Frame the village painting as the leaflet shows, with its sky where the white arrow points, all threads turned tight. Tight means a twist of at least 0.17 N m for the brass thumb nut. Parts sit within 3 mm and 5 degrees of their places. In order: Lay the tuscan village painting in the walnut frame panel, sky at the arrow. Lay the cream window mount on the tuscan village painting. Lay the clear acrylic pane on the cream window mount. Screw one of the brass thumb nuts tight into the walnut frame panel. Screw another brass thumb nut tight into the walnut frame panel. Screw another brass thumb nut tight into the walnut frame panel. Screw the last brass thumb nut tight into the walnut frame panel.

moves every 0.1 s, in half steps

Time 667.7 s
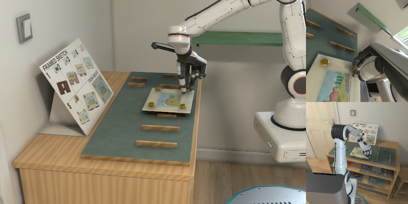C522 R537638638500600500550500586018t521546677i534583678m509588679r486557594l470556585e618530599

R500502500500538500500t502514495i499492497m499489496r500500496l500500496
R500502500500538500500t503520493i498488496m499487495l501500496
R502502500500538500500r500500496l501501496
R500502500500540500500t505519494r500500496l501501496
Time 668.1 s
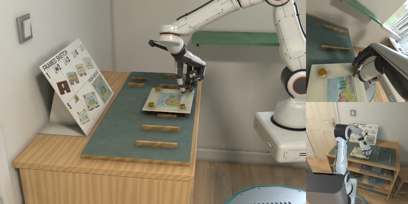C522 R537638638499600501572500569013t518548676i534581678m509585678r486557590l470556581e611532601

R500502500498540500500r500501496
R500502500498538500500t507519494m500488495r500501496l501501497
R502502500498538500500r500501496l500501497
R502502498500540500500
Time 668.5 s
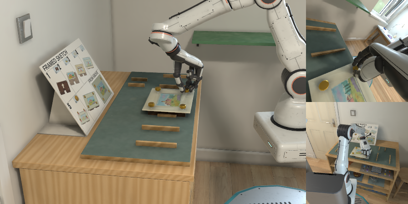C522 R537638639499600500588500548012t517549676i534580677m509586678r486558585l470557577e604535603

R502502498500540500500t509519494i498492497r500501496l500501497
R502502498498540500500
R502502496498540500500t511519494i498494498m498486494r500501497l500501497
R502502496498540500500t506518494r499502498l500501498
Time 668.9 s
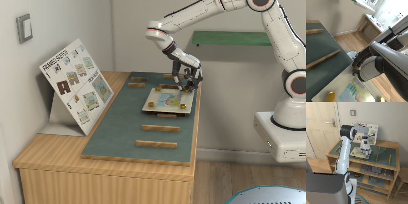C522 R537638640500600501598500522010t523550675i534577676m510588679r486559581l469558574e599538607

R502502494498540502500
R502502492498538502500
R501502490498524500500t497512496i499498499r500501499
hold
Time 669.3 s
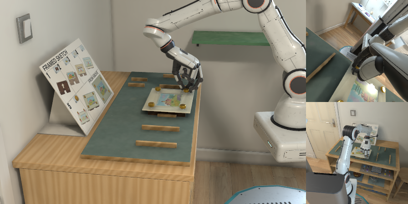C522 R537638640500600500600500494007t527554674i533575676m509588679r486560580l469559572e597540610

R499502488
Rt496512496i500499500m500483494
Rt497509497i500499500m500487495
R499498488t499503499i500499500m500496499
R499496488t500499500i499500500m499500500
R499494490i499501500m499501500
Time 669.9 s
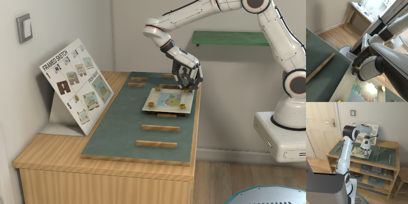C522 R537638640500600500600500494009t527553675i533577677m509590680r486561579l469559572e597540610

R501490490t499498500i499501499m499501499
R502478494t499497500i499500499m500502499
R502464498t499493500i500506499m500505499r500499502l500499502
R506446502t497486502i501517501m500509500
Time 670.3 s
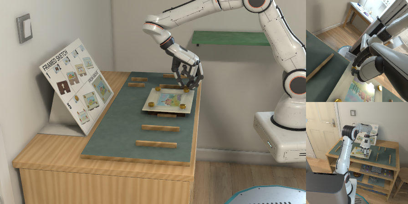C522 R537635639500600500600500493013t526550675i533579676m509592679r486561579l469559572e598539609

R512432505500498500500t496481501i501519501m500513499r500497509l501497507
R524420501t496479501i500522501m500516499r500498506l501498504
R536418498t498482501i500518501m500514500l501498508
R538424496t499489500m500507500r500500503
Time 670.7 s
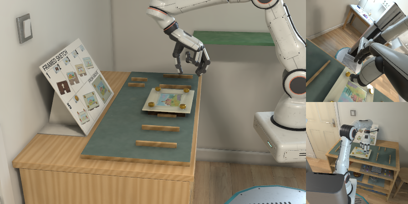C522 R541617639499600500600501494061t522526676i533606678m509610678r486558587l469556579e606535608

R532438496i500506500l501499506
R524456497i500502500r500500503l501500503
R518470497r500500503
R510486499r500500503
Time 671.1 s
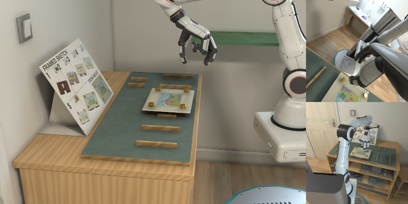C522 R546607639499600500600501494069t522521676i533612678m509612678r486558590l470555584e612532606

R504496500r500500503
hold
hold
hold
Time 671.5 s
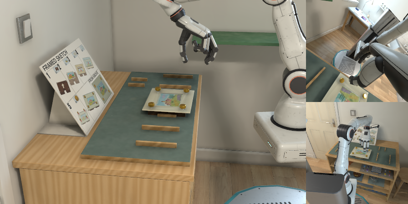C522 R547606639500600500600500494070t522521676i534612678m509612678r486558593l470556584e612532606

hold
hold
hold
hold
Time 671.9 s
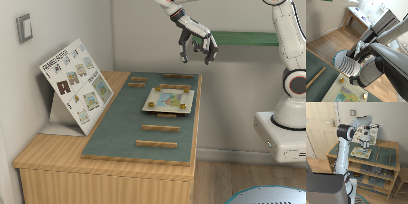C522 R547606639500600500600500494070t522521676i534612678m509612678r486558593l470556584e612532606

hold
hold
hold
hold
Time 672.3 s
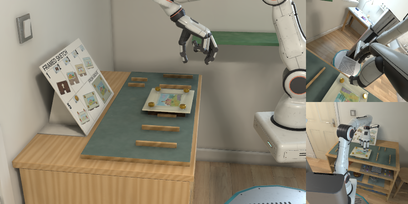C522 R547606639500600500600500494070t522521676i534612678m509612678r486558593l470556584e612532606

done
